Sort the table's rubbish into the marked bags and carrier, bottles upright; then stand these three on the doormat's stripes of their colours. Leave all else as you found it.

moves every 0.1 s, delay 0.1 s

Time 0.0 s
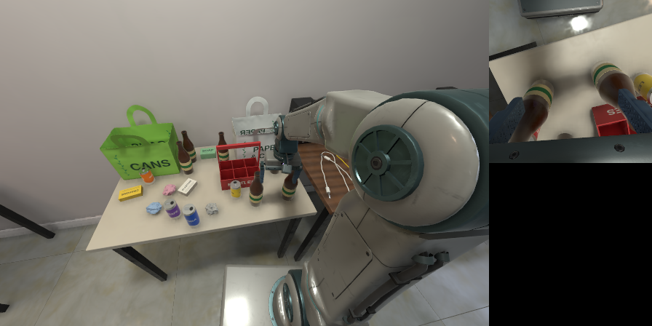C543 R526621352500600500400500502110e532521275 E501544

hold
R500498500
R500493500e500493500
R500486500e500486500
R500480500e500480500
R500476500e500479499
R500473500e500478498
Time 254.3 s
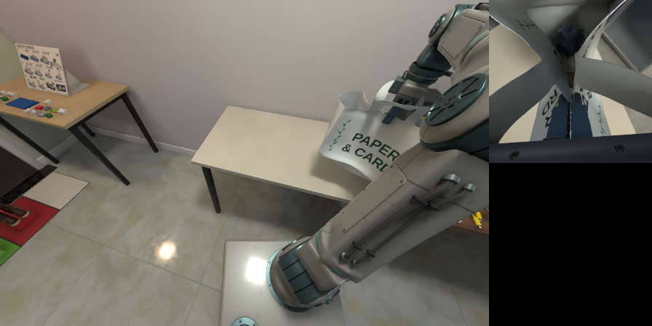C549 R607579360500600500436500424002e559525284 E500550

B441495575
B446496568
B453497558
B461497547
R501500500 B470498536
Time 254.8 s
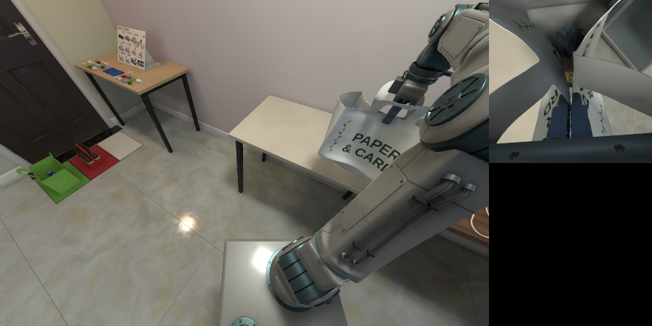C549 R607579360500600500436500424002e560525285 E500550

B481499523
B492499508
R502500501 B502499506
B512499513
R500500500 B521499526
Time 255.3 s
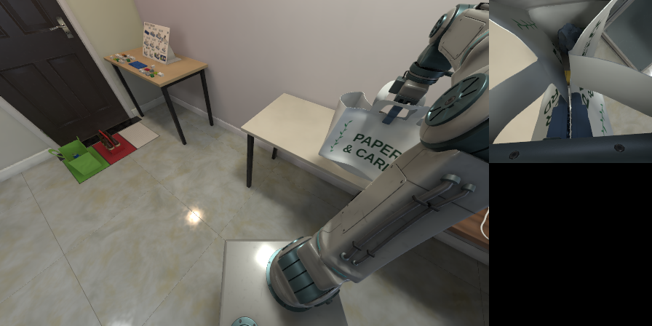C549 R607579360500600500436500423002e560525287 E500550

B530500540
R498500502 B538501552
B546502561
B553503567
B559504574
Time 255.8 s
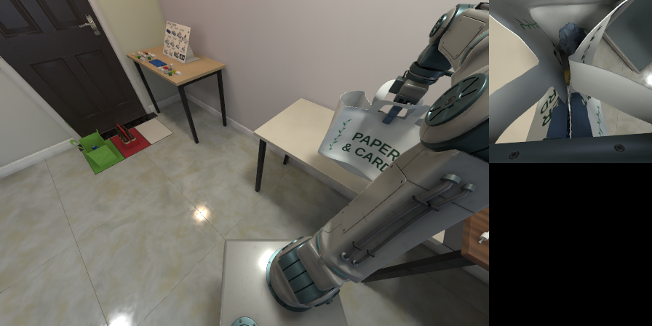C549 R607579360500600500436500424002e559525290 E500550

B564505579
B569506583
B572507586
R499500501 B574507587
B575507587
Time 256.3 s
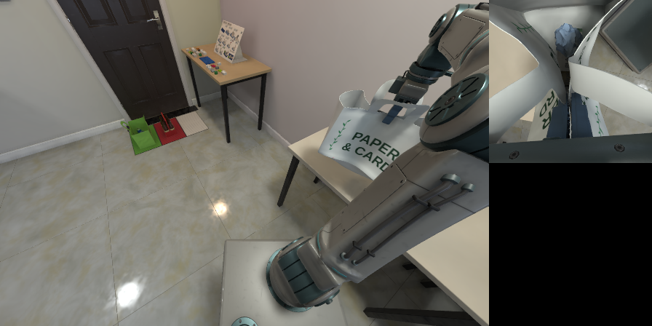C549 R607579360500600500436500423002e559525291 E500550

B575507585
B574507583
B571507579
R499499499 B568506574
B563505568
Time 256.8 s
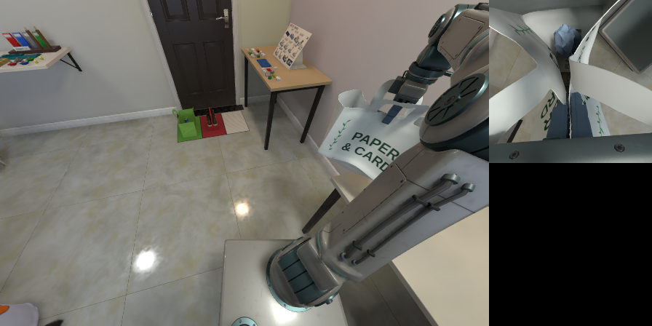C549 R607579360500600500436500423002e559525290 E500550

R500499499 B557505560
B550504554
B543503546
B535503535
B526502527
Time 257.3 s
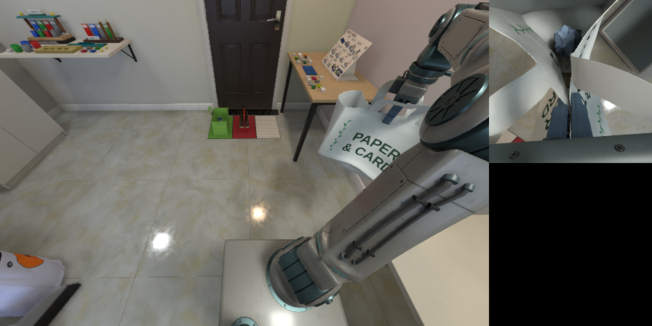C549 R607579360500600500436500423002e560525288 E500550

B517502516
R501499498 B508502505
B503502501
B504502500
R500500500 B509502501
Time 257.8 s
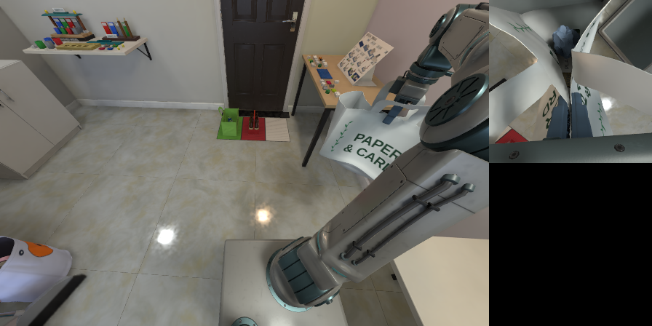C549 R607579360500600500436500424002e560525286 E500550

B514502501
B519502498
B523501495
B528501491
B532501489
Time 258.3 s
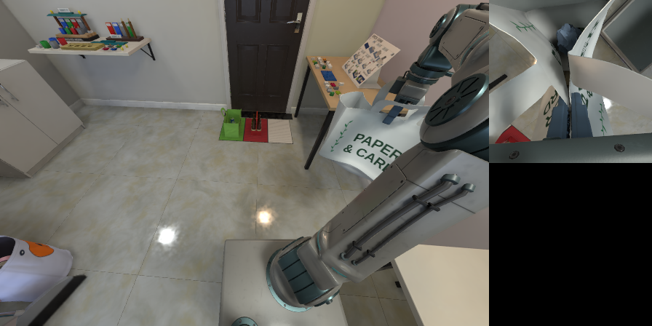C549 R607579360500600500436500423002e560525288 E500550

B536500488
B539500488
B543500488
B547499489
B551499488
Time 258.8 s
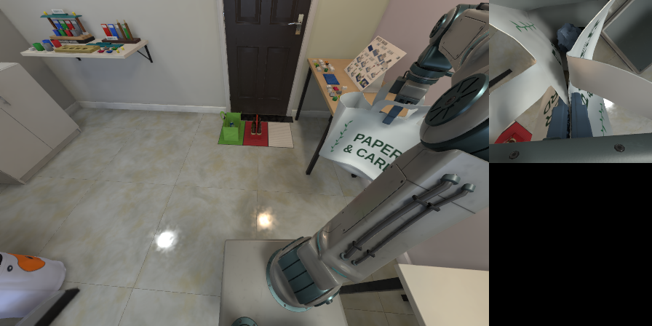C549 R607579360500600500436500424002e560525289 E500550

B554499489
B557498492
B560498492
B564498493
B567498495
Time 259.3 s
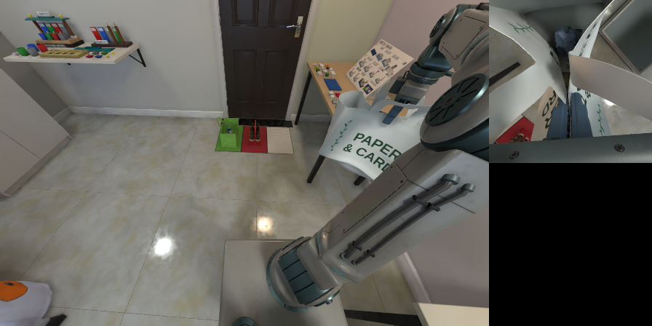C549 R607579360500600500436500424002e560525289 E500550

B569498496
B571498497
B573498499
B575498499
B576498500
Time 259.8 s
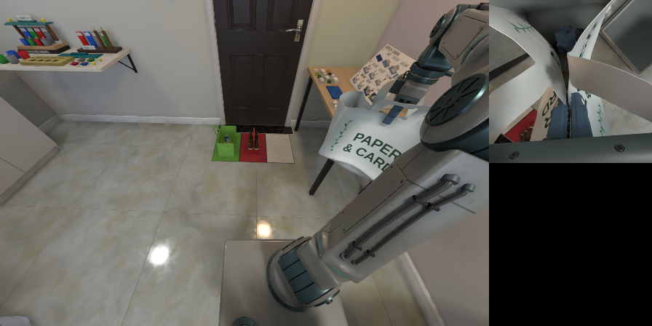C549 R607579360500600500436500423002e560525290 E500550

B578499502
B579499502
B580499502
B580499500
B581499500
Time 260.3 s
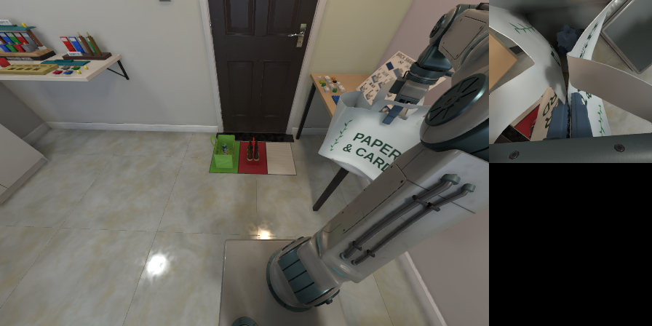C549 R607579360500600500436500423002e560525290 E500550

B581499500
B581500500
B581500500
B580500500
B579500499
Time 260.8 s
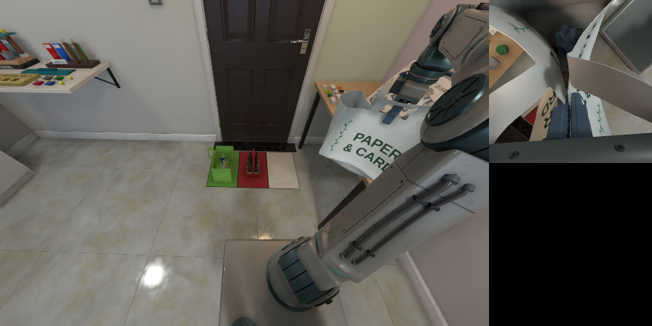C549 R607579360500600500436500423002e560525290 E500550

B578500499
B577500499
B575500498
B573500498
B571499498
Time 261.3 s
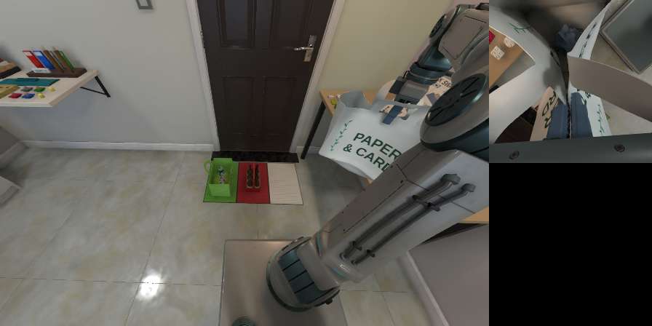C549 R607579360500600500436500423002e560525290 E500550

B569500498
B567500499
B564500500
B561500499
B558500499
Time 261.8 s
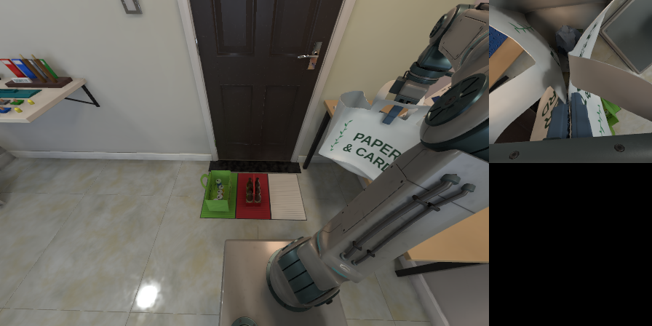C549 R607579360500600500436500423002e560525289 E500550

B554500499
B551500499
B547500499
B544500499
B540500499
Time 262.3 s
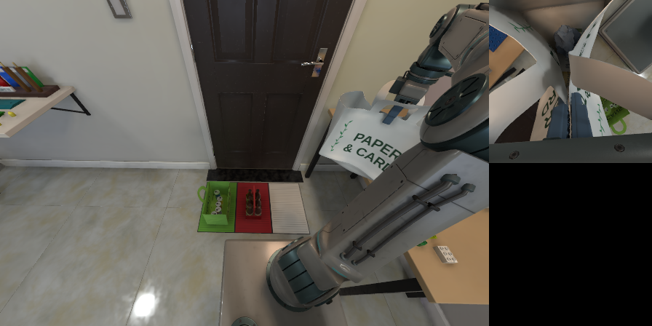C549 R607579360500600500436500423002e560525288 E500550

B536500499
B532500499
B528500499
B524500499
B519500499
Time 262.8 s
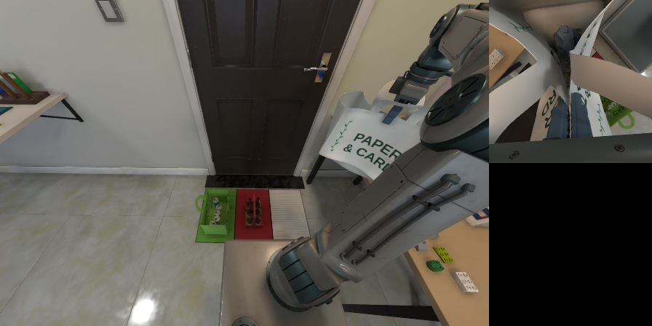C549 R607579360500600500436500423002e560525287 E500550

B515500499
B510500499
B506500499
hold
hold
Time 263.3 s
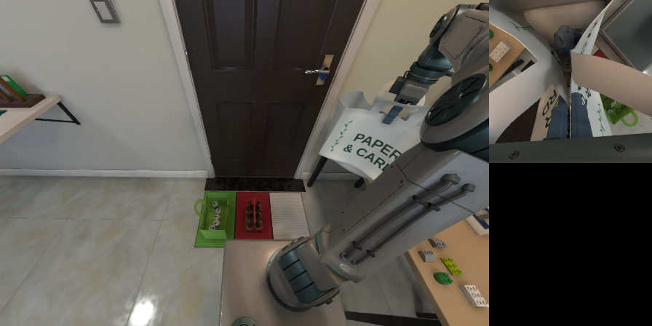C549 R607579360500600500436500423002e560525286 E500550

hold
B500500500
hold
hold
hold
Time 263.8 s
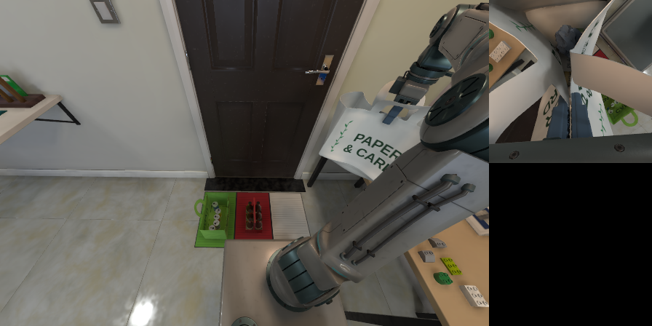C549 R607579360500600500436500423002e560525286 E500550

hold
hold
hold
R492510501500502500500
R484521502500504500500
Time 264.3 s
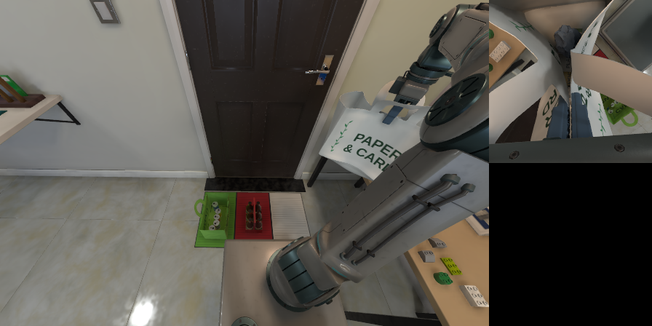C549 R607579360500600500435500424002e560525286 E500550

R475532503500505500500
R470538504500506500500
R467544505500507500500
R467547505500508500500
R469550505500509500500
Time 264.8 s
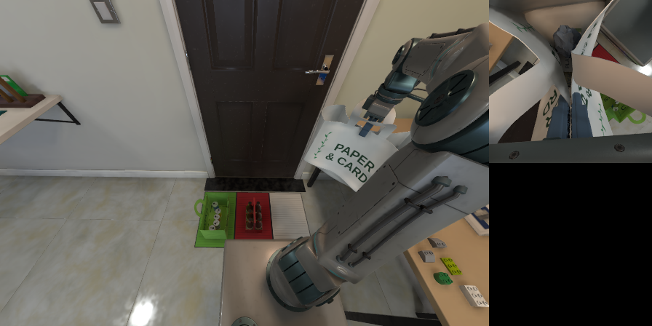C549 R593598362500600500428500431002e554523285 E500550

R472551505500509500500
R476553505500508500500
R480555505500508500500
R483556504500508500500
R486557504501508500500e519512522
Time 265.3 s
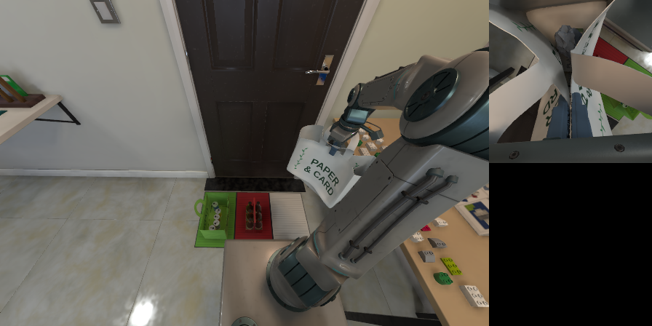C549 R581625365500600499418500443002e558526293 E500550

R491557504501509500500e521515525
R495558505500510500500
R499558505500510500500
R502558504500509500500
R507557503501509500500
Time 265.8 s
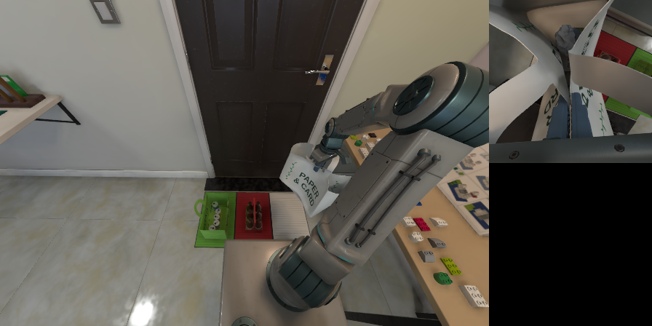C549 R577655367500600499410500457002e568536308 E500550

R509558504501509500500
R511557504500509500500
R512557503500508500500
R513557503500508500500
R513557503501508499500
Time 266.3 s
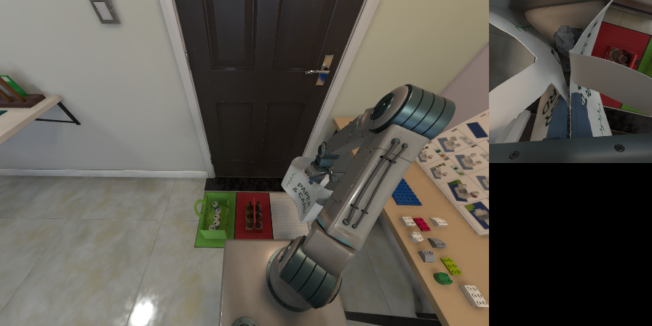C549 R583685369499600499404499471002e576554326 E500550

R513557504500509499500
R511557504500509500500
R509557505500509500500
R506558505501508499500
R502558507501507499500
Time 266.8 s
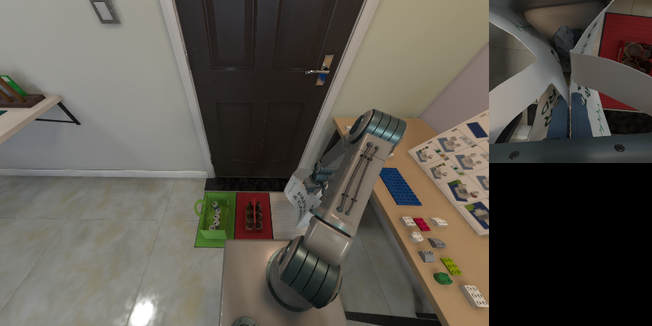C549 R588715371499600499401499486002e580578340 E500550

R499558507500507500500
R498557507500507500500
R497558505500506500500
R498558503501505500500
R499559501
